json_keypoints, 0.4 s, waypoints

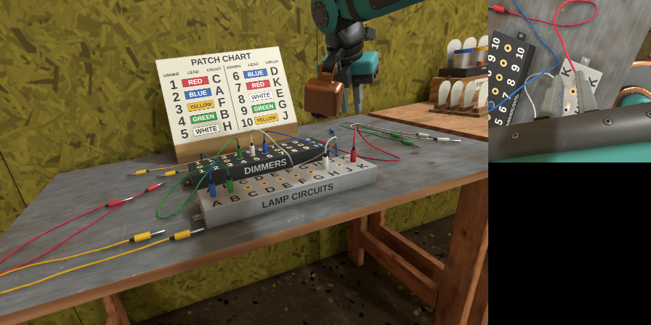R 408 -176 177, 13 -37 -92, -94 -34 0, 18. Camera 4 355 312, 81 -46 -36, -53 -84 -11
{"arm": {"points": [391.7, -131.7, 287.6, 425.7, -169.8, 177.4, 390.0, -182.5, 177.3]}}

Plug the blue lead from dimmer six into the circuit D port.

{"arm": {"points": [492.8, -224.4, 310.8, 504.5, -253.3, 193.3, 467.7, -244.1, 193.5]}}
